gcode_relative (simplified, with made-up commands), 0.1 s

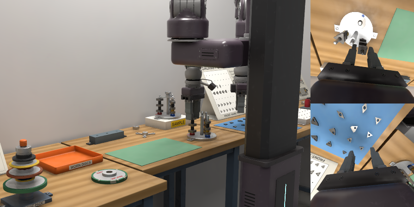R 244 -401 90, 1 0 -100, -67 74 0, 48. L 282 -110 92, 0 0 -100, 0 100 0, 35. Base. Camera -811 1201 446, 70 -70 -17, -71 -71 0

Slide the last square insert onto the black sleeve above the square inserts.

T2 G91 G1 X-0.4 Y0.4 Z1.0 A0.0 B0.0 C0.0 S39.8
